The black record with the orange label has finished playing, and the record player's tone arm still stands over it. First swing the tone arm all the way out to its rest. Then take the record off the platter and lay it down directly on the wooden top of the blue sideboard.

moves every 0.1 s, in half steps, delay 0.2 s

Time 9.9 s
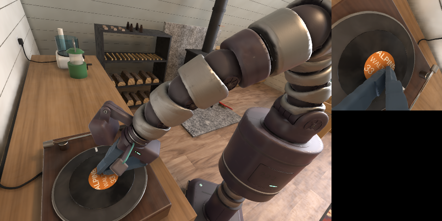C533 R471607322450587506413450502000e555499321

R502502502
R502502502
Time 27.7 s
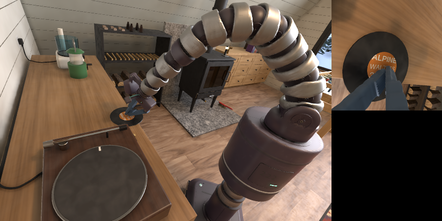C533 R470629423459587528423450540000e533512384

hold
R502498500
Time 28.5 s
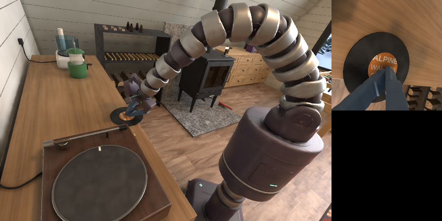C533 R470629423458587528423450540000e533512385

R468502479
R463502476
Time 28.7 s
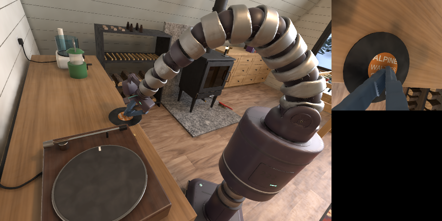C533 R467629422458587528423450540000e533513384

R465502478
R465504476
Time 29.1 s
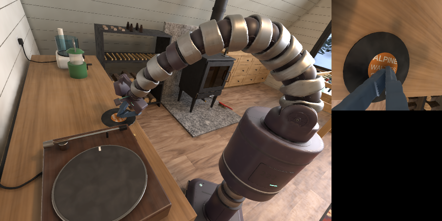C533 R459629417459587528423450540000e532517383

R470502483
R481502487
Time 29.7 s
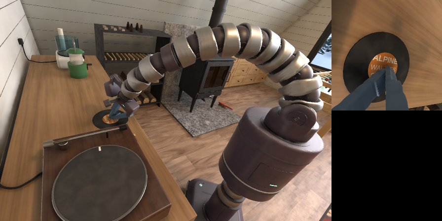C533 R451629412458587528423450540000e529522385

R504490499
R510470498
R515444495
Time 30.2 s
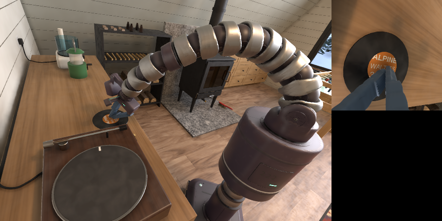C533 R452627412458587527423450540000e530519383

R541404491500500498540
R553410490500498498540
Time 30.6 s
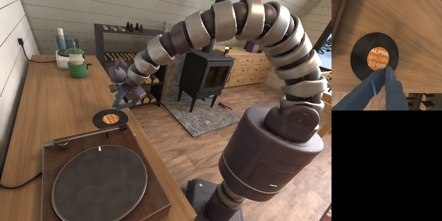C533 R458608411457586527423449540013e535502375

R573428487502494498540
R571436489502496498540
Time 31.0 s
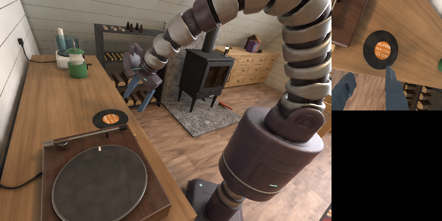C533 R472592408455586524422449536086e547483372

R520484498
hold
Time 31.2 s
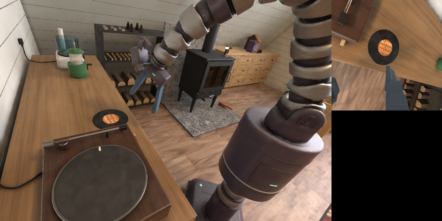C533 R479586407455586523421449535116e554476372

hold
hold
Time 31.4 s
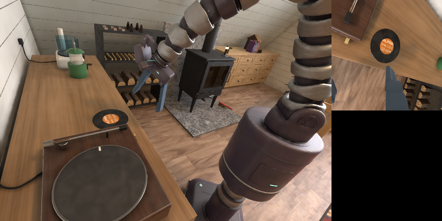C533 R481585406455587523421450535116e555475371

R502496502500500500500
hold
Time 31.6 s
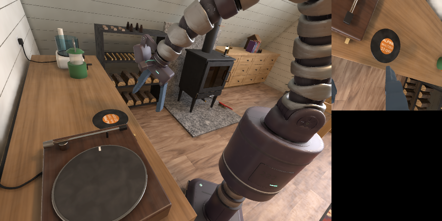C533 R481585406456587523420450535116e555475371

hold
hold
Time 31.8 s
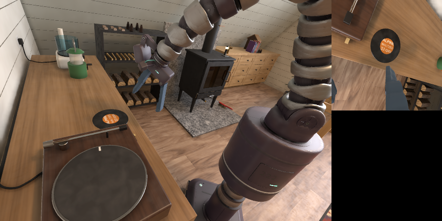C533 R481585406456587523420450535116e555475371

hold
hold
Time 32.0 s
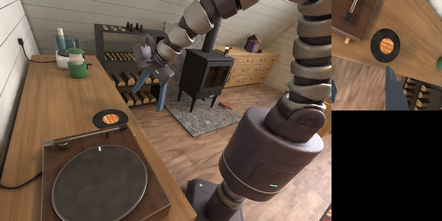C533 R481585406456587523420450535116e555475371

hold
hold
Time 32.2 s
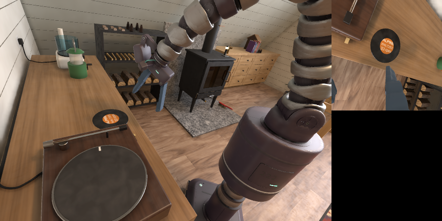C533 R481585406456587523420450535116e555475371

hold
hold
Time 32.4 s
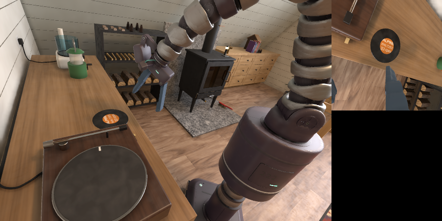C533 R481585407456587523420450535116e555475371

done
